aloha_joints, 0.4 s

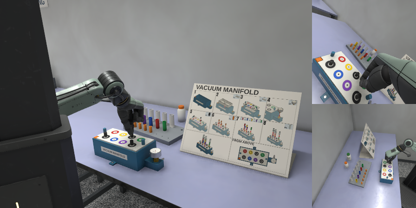R joints 86 -13 116 27 -71 -42, 215 -368 135, 5 -5 -100, 71 -70 7, 0, tips 19 49 148, 22 62 150, 8 55 76, -13 52 67. Torso joints 806. Base. Camera -722 -107 545, 88 -35 -31, -39 -92 -6
[1.493, -0.230, 2.023, 0.472, -1.244, -0.737, 0.00, 0.019, 0.049, 0.148, 0.022, 0.062, 0.150, 0.008, 0.055, 0.076, -0.013, 0.052, 0.067, 0.806, 0.000, 0.000, 0.000]

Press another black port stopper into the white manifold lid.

[1.609, -0.253, 2.021, 0.538, -1.284, -0.865, 0.00, 0.020, 0.056, 0.146, 0.023, 0.054, 0.147, 0.008, 0.055, 0.075, -0.013, 0.052, 0.066, 0.806, 0.000, 0.000, 0.000]
